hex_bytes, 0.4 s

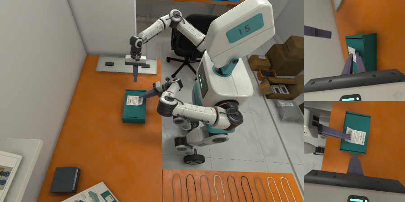R -65 882 735, -3 95 -31, -100 -3 1, 0. L -17 948 641, -85 52 -4, 52 85 0, 12. Base. Camera 1793, 5 84 54, 100 -5 0

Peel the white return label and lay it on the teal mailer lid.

800800800800800800FF37FF814776800800800E38800800800
